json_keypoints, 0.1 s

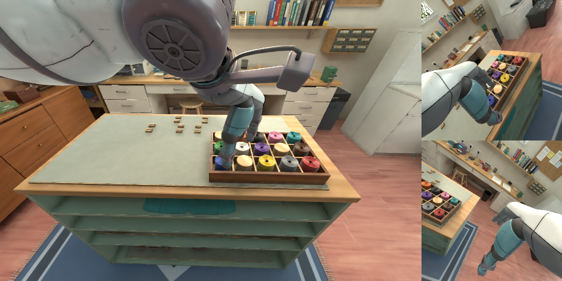R 511 -557 336, 0 0 -100, 100 0 0, 119, tips 21 -14 152, 30 130 154, 6 130 155. L 527 -35 215, 0 -1 -100, -88 47 -1, 80, tips 21 -8 153, 30 -108 155, 6 -108 154. Base. Head 4 38. Camera 262 6 430, 79 6 -61, 7 -100 0
{"right": {"points": [511.3, -556.7, 456.1, 441.8, -556.7, 336.1, 580.8, -556.7, 336.1], "thumb": [21.3, -13.6, 151.9], "index": [29.9, 129.6, 153.6], "middle": [5.8, 130.3, 154.5]}, "left": {"points": [526.9, -34.4, 335.4, 483.2, -11.9, 215.1, 571.3, -58.5, 215.7], "thumb": [21.4, -7.9, 153.2], "index": [30.1, -108.0, 154.6], "middle": [5.6, -108.0, 154.5]}, "base": [0.0, 0.0, 0.000], "head": [0.070, 0.657]}

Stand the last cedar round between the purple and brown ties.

{"done": true}
